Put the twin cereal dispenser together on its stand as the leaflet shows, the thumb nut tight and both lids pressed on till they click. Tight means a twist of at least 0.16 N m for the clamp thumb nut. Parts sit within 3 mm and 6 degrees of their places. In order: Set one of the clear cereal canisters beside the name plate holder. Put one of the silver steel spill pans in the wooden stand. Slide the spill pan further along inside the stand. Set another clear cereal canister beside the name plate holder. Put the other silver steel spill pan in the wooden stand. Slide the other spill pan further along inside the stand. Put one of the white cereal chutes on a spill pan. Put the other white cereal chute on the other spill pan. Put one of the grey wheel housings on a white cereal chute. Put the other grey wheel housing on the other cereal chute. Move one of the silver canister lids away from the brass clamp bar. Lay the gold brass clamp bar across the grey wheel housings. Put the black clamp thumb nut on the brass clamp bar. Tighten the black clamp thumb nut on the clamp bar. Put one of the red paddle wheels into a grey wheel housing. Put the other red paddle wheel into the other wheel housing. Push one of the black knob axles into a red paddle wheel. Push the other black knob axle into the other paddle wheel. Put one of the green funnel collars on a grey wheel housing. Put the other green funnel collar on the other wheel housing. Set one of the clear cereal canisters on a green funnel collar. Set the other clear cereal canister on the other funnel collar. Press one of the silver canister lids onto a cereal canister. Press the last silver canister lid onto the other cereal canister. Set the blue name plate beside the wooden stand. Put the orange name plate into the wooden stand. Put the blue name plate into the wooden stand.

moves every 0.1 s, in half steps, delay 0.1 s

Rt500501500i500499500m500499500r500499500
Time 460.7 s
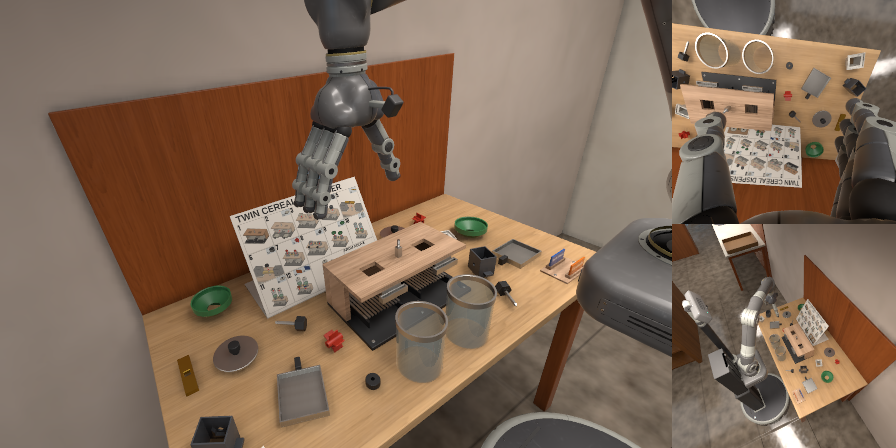C528 R502549389500600500420500440153t500408676i530590678m500590678r470590678e600466387

Rt500509500i500491500m500491500r500491500
R500498500t500512500i500488500m500488500r500488500
Rt500511499i500489499m500489499r500489499
Rt500508499i500491499m500491499r500491499
Rt500506500i500496500m500496500r500496500
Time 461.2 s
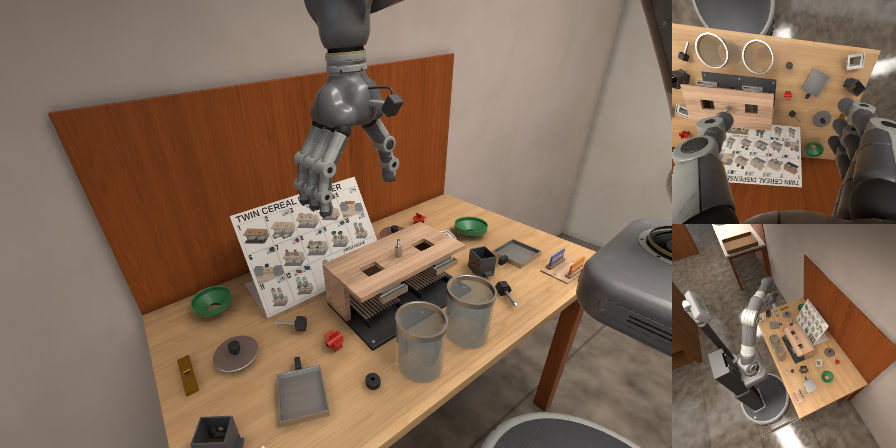C528 R502549389500600500420500440136t500419676i530578678m500578678r470578678e600466387

Rt500500501
Rt500496500i500499500m500499500r500499500
Rt500502499
Rt500506500i500497500m500497500r500497500
Rt500520502i500490501m500490501r500490501
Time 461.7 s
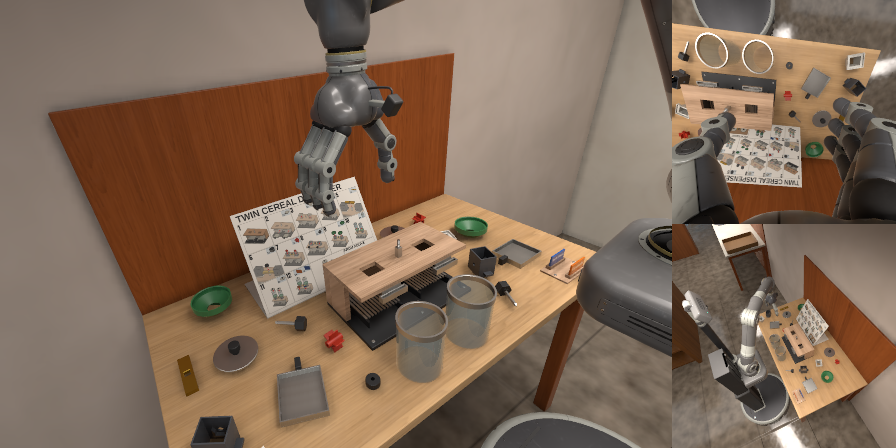C528 R502549389500600500420500440127t500422676i530573678m500573678r470573678e600466387

Rt500505500i500497500m500497500r500497500e498488502
Rt500497499i500503500m500503500r500503500e498480502
R500502500e496476502
Rt500495499e496476502
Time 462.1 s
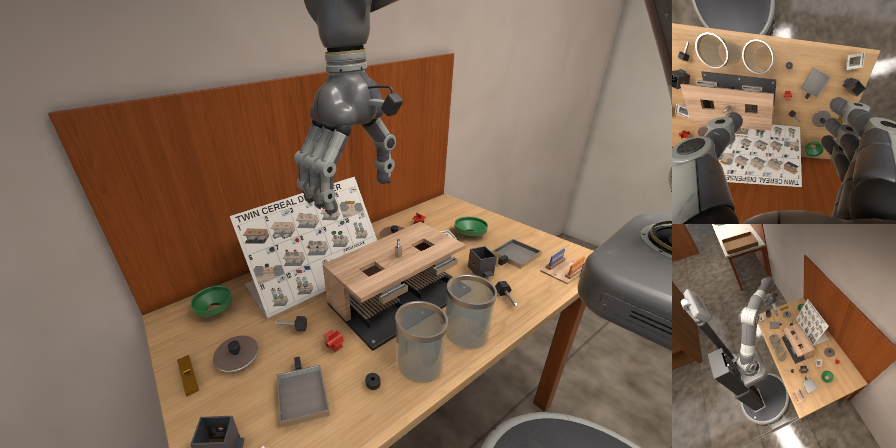C528 R502549389500600500420500440116t500430677i530569678m500569678r470569678e600464387

Re496470504
Re494468505
Re494466505
Re492466505
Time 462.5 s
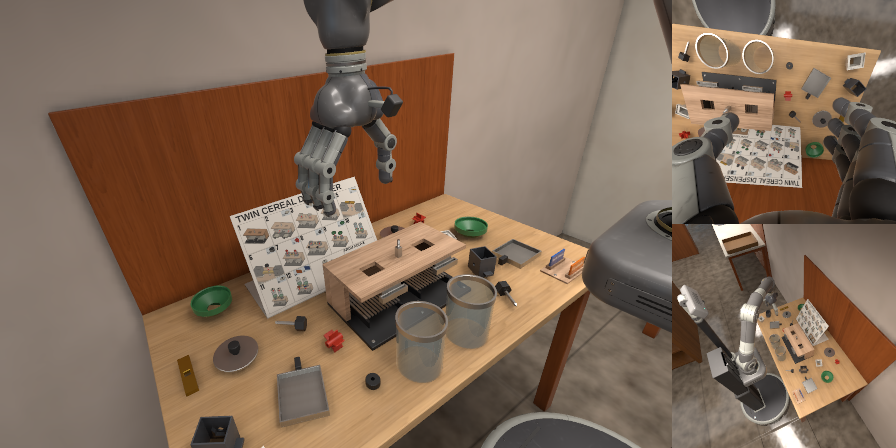C528 R502549389500600500420500440124t500426676i530573678m500573678r470573678e598458388

Re493464507
Re491464507
Re491464507
Re490464505
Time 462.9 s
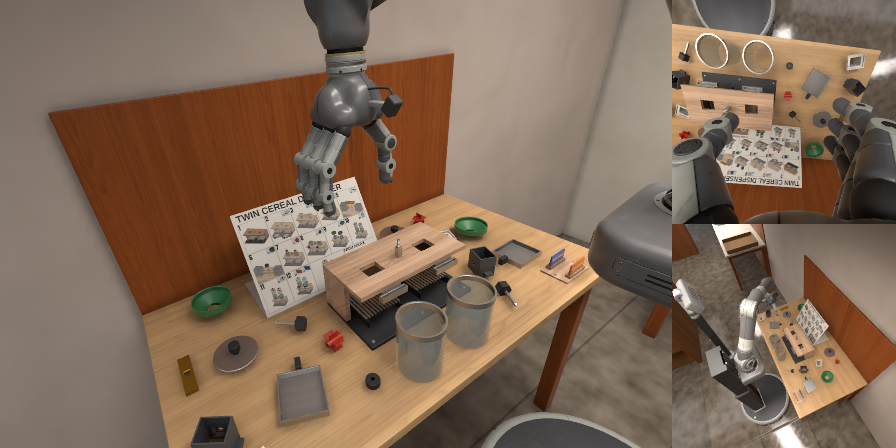C528 R502549389500600500420500440124t500426676i530573678m500573678r470573678e596450389

Re490466505
Re491468507
Re491472507
R502498500e492476505
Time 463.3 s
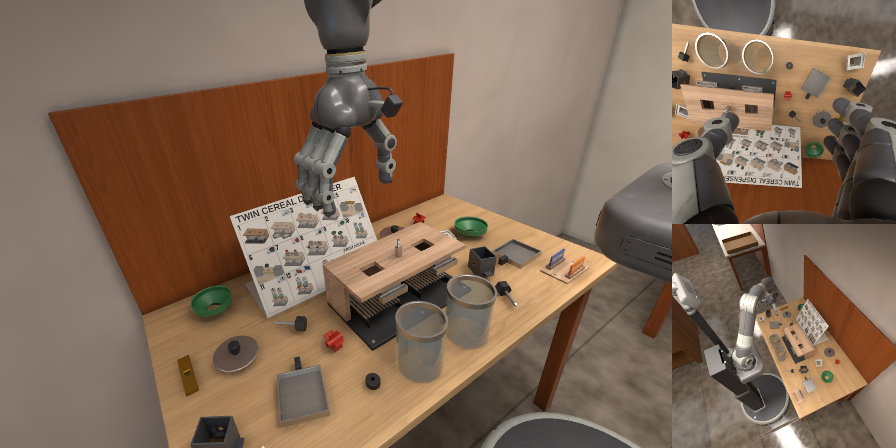C528 R502549389500600500420500440124t500426676i530573678m500573678r470573678e594443391

Re494482503
Re496486502
R500498500
Re498494500
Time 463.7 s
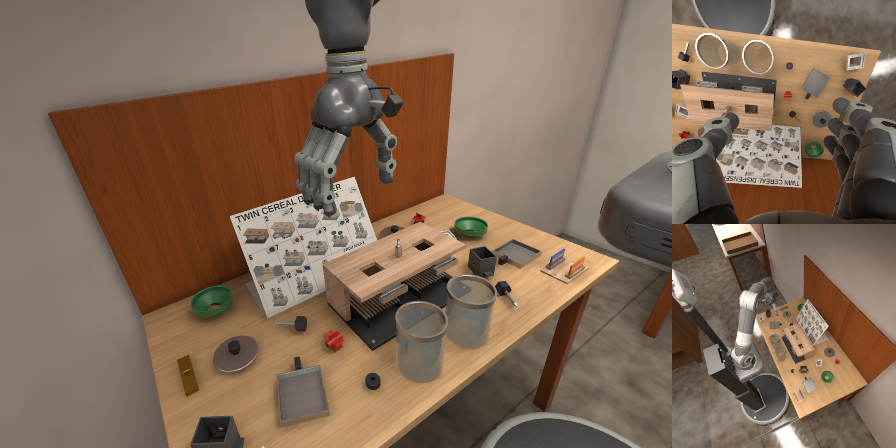C528 R502549389500600500420500440124t500426676i530573678m500573678r470573678e592439392

hold
hold
hold
hold
B500500498
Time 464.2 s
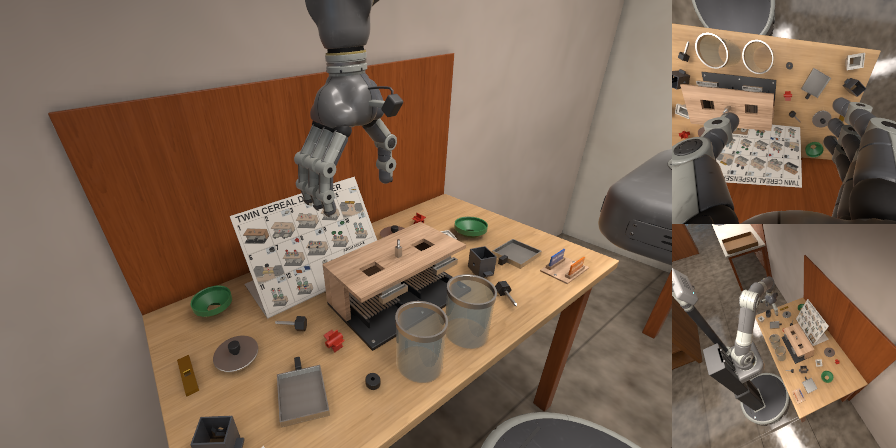C528 R502549389500600500420500440124t500426676i530573678m500573678r470573678e592438392

B500500492
B500500483
B500500474
R502500504 B500500465
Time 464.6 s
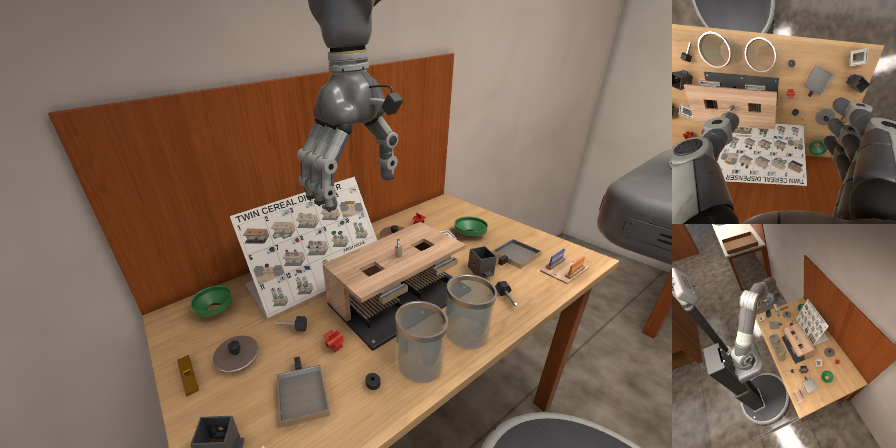C528 R503549394500600500418500443124t500426676i530573678m500573678r470573678e593438393

B500500457
B500500449
R500498502 B500500442
B500500436
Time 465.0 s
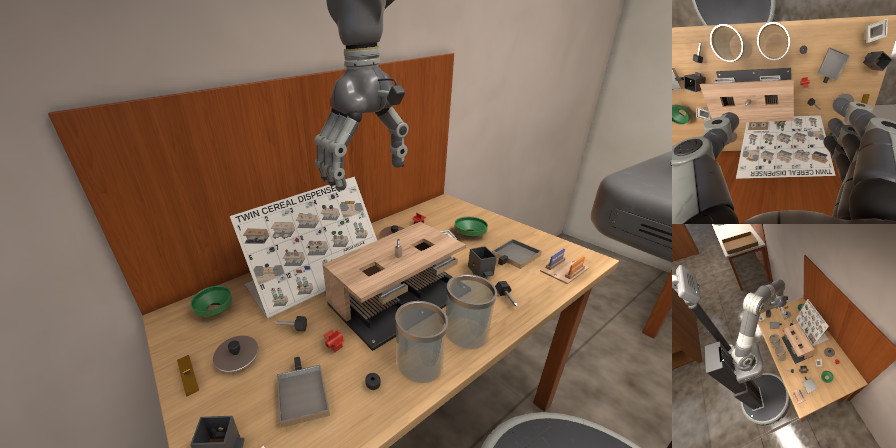C528 R509549411500600500412500453124t500426676i530573678m500573678r470573678e598438400

B500500431
B500500427
R502500500 B500500423
B500500421
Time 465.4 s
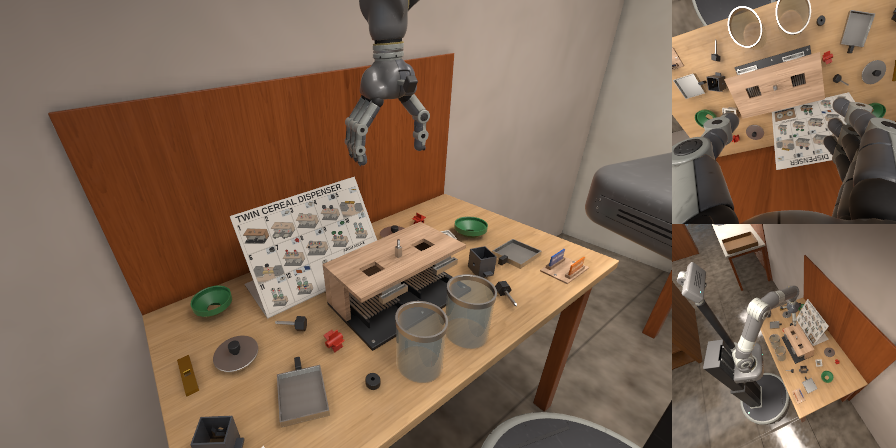C528 R526549443500600500403500475124t500426676i530573678m500573678r470573678e608438409

B500500421
B500500421
B500500421
B500500424
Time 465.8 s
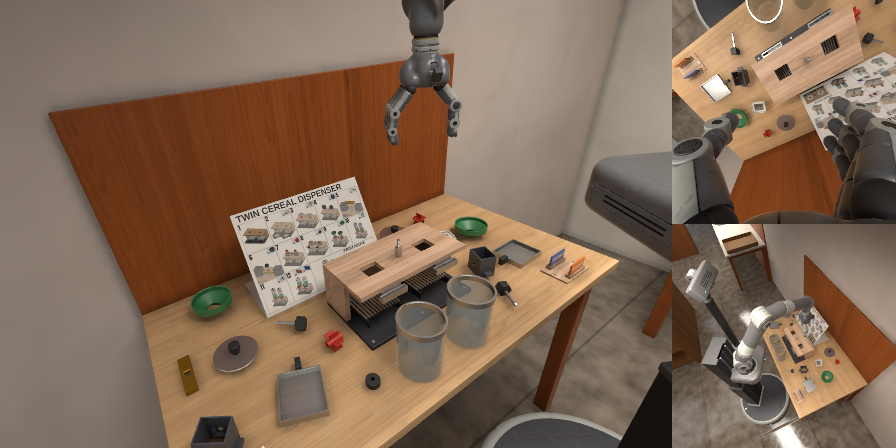C528 R550549470500600500400500500124t500426676i530573678m500573678r470573678e622438417

B500500427
B500500432
B500500437
B500500443
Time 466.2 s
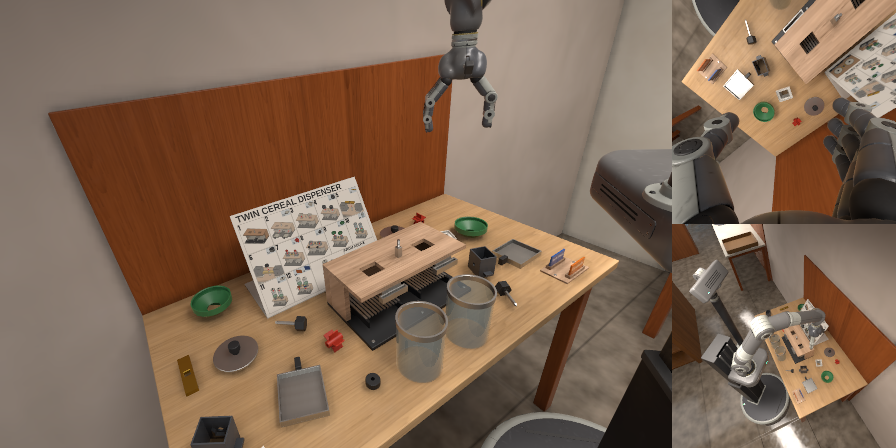C528 R577549488500600500402500522124t500426676i530573678m500573678r470573678e636438421

B500500450
B500500459
R498500500 B500500467
B500500475
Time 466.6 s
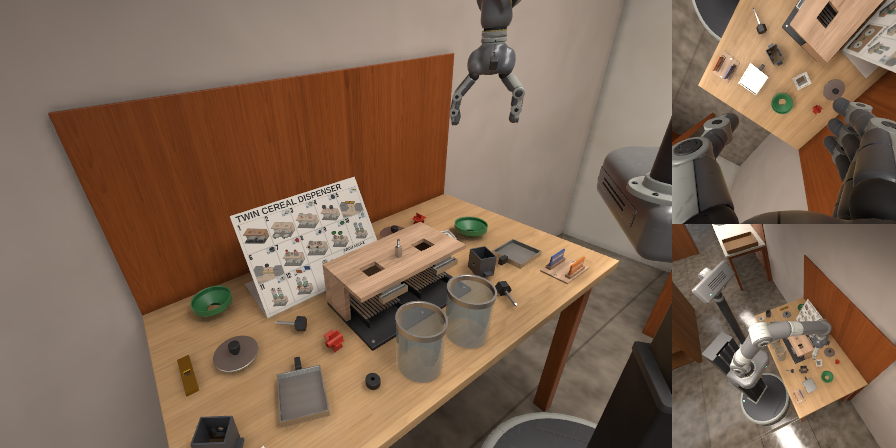C528 R597549497500600500407500536124t500426676i530573678m500573678r470573678e646438422

R498500498 B500500484
B500500493
R498498498 B495500499
B486500501
